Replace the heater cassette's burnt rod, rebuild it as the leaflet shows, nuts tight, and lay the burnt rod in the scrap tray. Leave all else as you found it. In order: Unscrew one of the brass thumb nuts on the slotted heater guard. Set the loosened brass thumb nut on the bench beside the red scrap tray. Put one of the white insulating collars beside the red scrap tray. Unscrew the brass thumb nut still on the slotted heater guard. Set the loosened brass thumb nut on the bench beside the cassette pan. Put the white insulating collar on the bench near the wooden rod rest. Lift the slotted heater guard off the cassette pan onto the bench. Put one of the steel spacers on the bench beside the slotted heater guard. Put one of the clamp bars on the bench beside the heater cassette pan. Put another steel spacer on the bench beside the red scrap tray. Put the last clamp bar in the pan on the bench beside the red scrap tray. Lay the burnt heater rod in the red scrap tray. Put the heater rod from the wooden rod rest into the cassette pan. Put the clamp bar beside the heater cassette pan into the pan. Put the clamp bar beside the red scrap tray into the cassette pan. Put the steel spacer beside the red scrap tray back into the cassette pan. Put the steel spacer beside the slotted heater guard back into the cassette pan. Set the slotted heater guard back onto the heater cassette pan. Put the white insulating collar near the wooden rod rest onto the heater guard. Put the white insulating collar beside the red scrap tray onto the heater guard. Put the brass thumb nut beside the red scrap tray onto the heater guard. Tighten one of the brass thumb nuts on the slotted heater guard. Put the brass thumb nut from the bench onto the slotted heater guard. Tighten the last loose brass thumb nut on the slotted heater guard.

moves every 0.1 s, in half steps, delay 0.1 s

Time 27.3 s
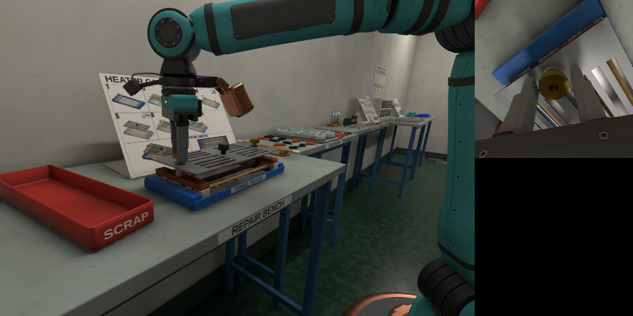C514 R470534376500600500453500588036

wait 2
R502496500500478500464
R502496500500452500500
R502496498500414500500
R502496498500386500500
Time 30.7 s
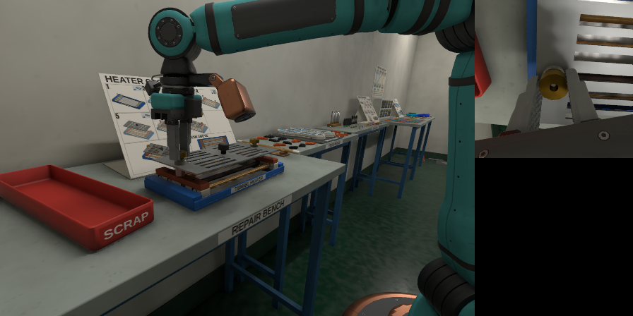C514 R470534376500600500533500594027

hold
hold
R502494498502526500510
R502494498502554500509
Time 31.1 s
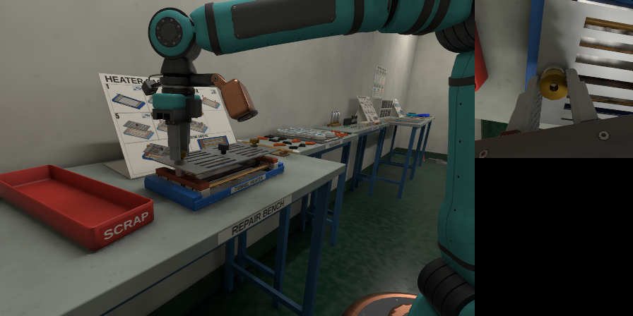C514 R470534376500600500529500596027

R502494498500592500500
R502498498500618500500
R502498500500636500500
R502498500500642500500
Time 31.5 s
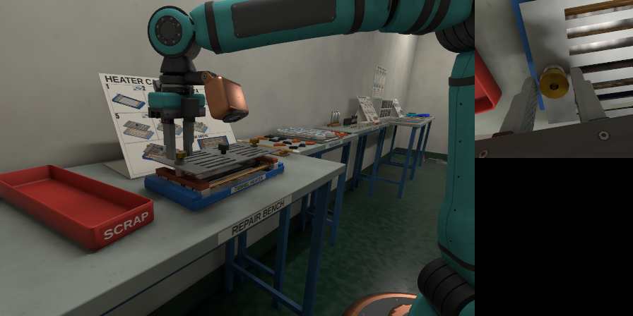C514 R470533376500600500565500576036

R504498499500644500500
R504498499500644502500
R504498499500644502500
R502498498500644502500
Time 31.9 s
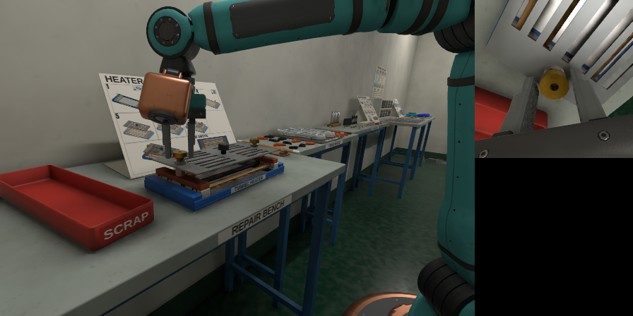C514 R470534376501600500600499506036

R502498498500644500500
R502498498500644500500
R502496498500644500500
R502496498502644502500
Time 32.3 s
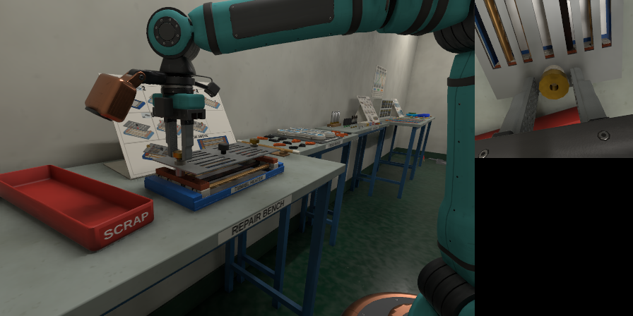C514 R470534376501600500573499432036

R502496498502646502500
R502498498502646500500
R502498498502644500500
R502498500502644500500
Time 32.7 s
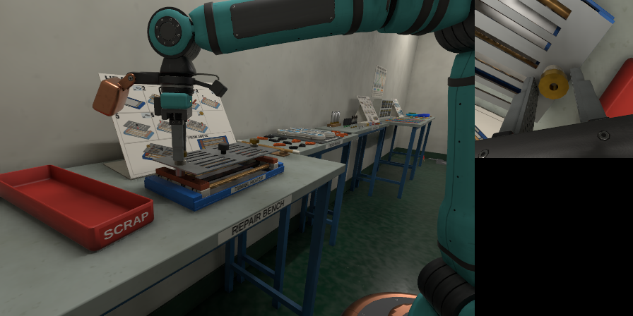C514 R470534376500600499500499400036

R502498498502644500500
R502498498502644500500
R502498498500644500500
R502498498500644500500
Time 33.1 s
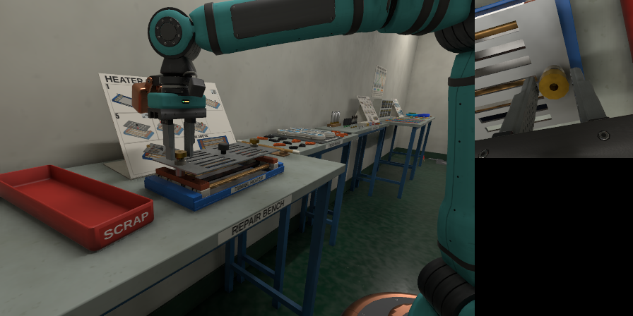C514 R470534376500600499427500431036

R502498500500644500500
R502498500502638500500
R502498500502600500500
hold
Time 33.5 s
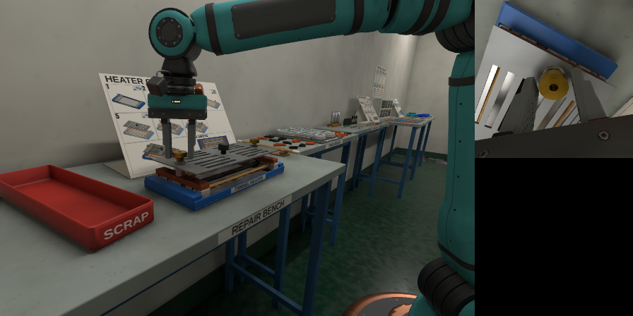C514 R470534376499600499400499505036

R502496498500520500500
hold
hold
hold
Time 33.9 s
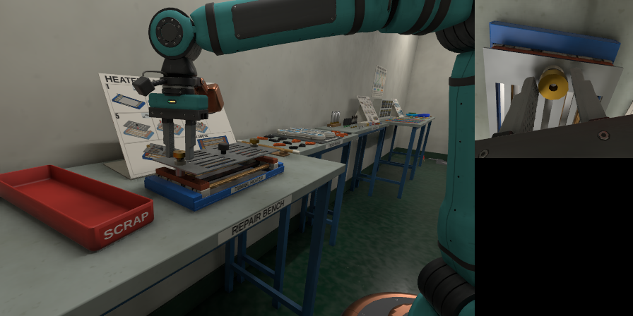C514 R470534376499600500404499529036

R502498498500476500464
R502498498500448500500
R502498498500410500500
R502498498500382500500
